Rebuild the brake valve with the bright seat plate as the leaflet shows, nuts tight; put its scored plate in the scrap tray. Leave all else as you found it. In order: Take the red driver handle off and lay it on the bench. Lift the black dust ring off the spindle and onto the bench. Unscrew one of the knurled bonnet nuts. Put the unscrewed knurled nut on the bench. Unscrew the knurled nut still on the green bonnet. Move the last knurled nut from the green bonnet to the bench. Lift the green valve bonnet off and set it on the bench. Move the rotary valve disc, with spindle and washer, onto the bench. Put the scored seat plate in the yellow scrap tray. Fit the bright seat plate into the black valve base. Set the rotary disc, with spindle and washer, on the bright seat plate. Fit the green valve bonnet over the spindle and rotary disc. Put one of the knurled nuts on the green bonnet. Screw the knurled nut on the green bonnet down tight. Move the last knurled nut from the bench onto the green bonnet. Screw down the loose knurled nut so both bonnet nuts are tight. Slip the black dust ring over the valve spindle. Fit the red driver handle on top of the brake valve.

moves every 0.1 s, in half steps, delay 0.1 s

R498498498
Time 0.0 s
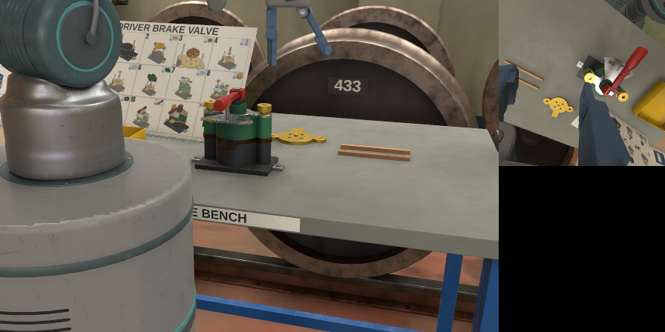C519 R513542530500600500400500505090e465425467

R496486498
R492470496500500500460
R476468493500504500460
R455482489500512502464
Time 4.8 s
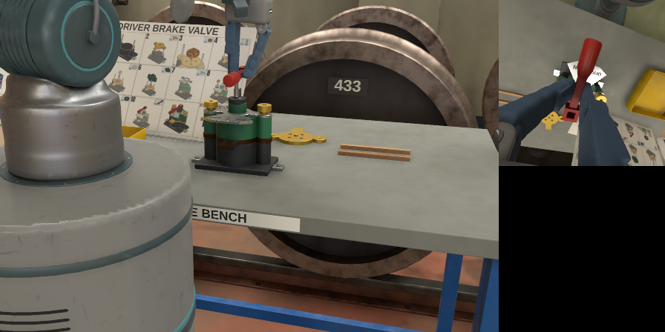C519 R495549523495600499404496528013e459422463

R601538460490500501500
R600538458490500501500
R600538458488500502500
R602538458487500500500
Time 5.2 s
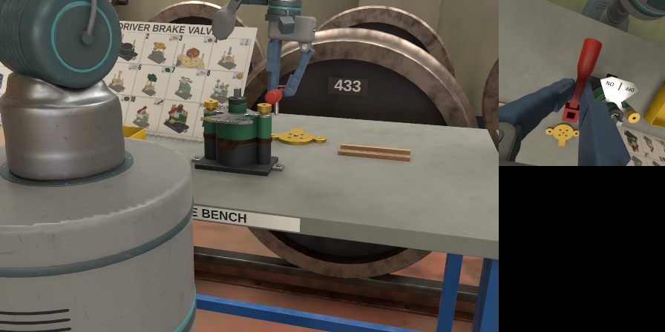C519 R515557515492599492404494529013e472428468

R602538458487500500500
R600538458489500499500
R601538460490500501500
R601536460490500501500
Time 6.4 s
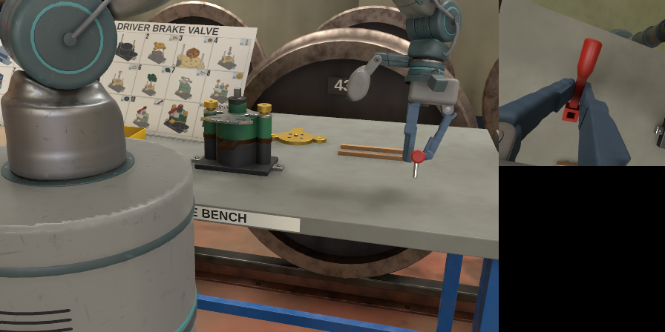C519 R576581492486594471405495530013e515468472

R518546492
R503542497
R497532499499498498500
R497516499
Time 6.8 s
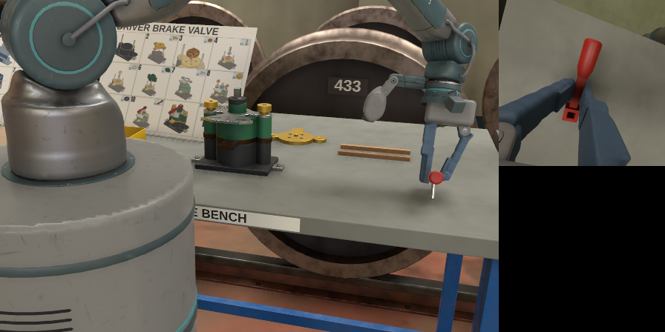C519 R582590490486594468405496530013e520477473

hold
hold
R498500499502500499514
hold
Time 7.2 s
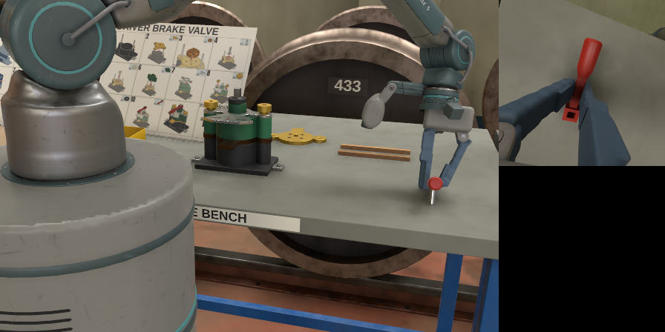C519 R582592490486594468404496529013e521479473

hold
hold
hold
hold
R498486499
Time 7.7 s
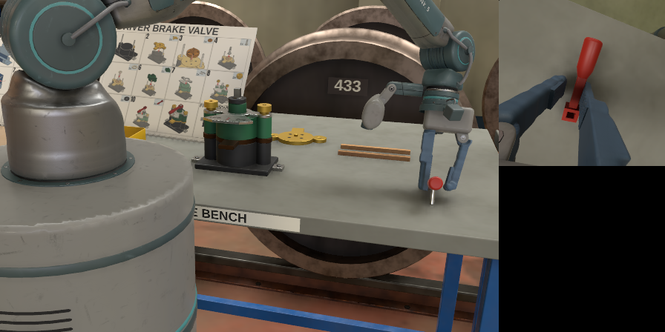C519 R582593490486594468404496529027e521479473

R496468499
R496440499
R496416499
R492412502500502500525
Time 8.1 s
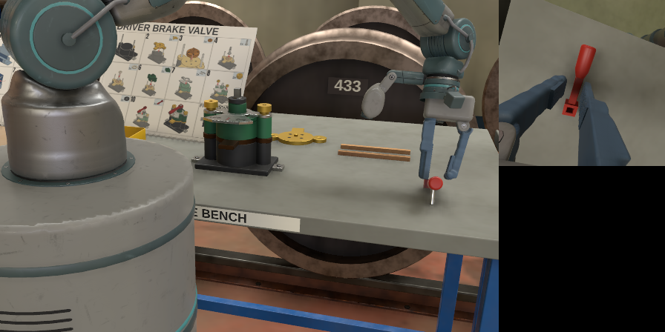C519 R582585490487594468404496529027e519475473

R485428505500506500500
R465450517503516501500
R439464532506532500500
R414466546510544498500
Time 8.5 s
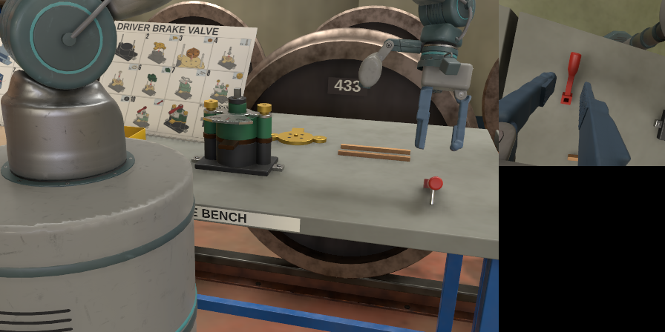C519 R577572492484594471407496536052e515466471

R399466555512550497500
R394464557513552495500
R395464559513554494500
R395464558512554496500
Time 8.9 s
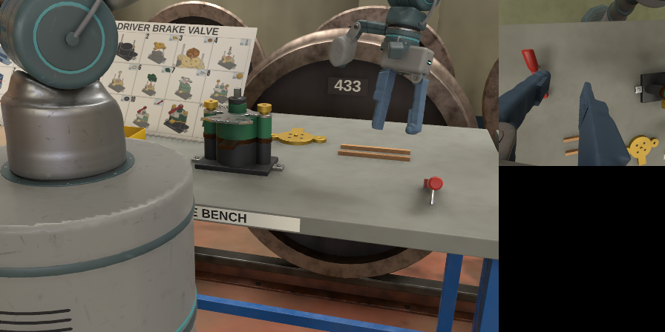C519 R558566503480597484425495565052e505453471

R397464558511552495500
R398466558511552493500
R397464559510554493500
R397464558509554492500
